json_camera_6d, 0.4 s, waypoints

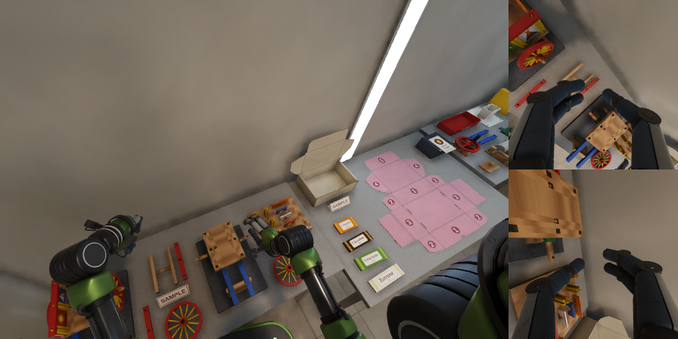R -14 205 830, -62 -23 75, -19 -89 -42, 27, tips 0 -21 145, 12 22 146, -12 23 146. L -364 201 699, -19 35 92, 34 -85 40, 26, tips 0 22 145, 12 -20 146, -12 -21 146. Base. Head -10 51. Camera 1793, 0 -62 -78
{"right": {"position": [-0.014, 0.205, 0.830], "rotation": [-0.764, 0.401, -0.505, -0.186, -0.887, -0.423], "gripper": 0.027, "thumb": [0.000, -0.021, 0.145], "index": [0.012, 0.022, 0.146], "middle": [-0.012, 0.023, 0.146]}, "left": {"position": [-0.364, 0.201, 0.699], "rotation": [-0.919, -0.392, -0.041, 0.344, -0.850, 0.399], "gripper": 0.026, "thumb": [0.000, 0.022, 0.145], "index": [0.012, -0.020, 0.146], "middle": [-0.012, -0.021, 0.146]}, "base": [0.000, 0.000, 0.000], "head": [-0.174, 0.897]}

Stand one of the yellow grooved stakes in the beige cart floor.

{"right": {"position": [0.021, 0.209, 0.854], "rotation": [-0.334, 0.886, -0.323, -0.598, -0.464, -0.654], "gripper": 0.029, "thumb": [0.000, -0.024, 0.146], "index": [0.012, 0.023, 0.147], "middle": [-0.012, 0.022, 0.147]}, "left": {"position": [-0.364, 0.201, 0.699], "rotation": [-0.919, -0.392, -0.041, 0.344, -0.850, 0.399], "gripper": 0.025, "thumb": [0.000, 0.021, 0.145], "index": [0.012, -0.021, 0.146], "middle": [-0.012, -0.019, 0.146]}, "base": [0.000, 0.000, 0.000], "head": [-0.174, 0.897]}
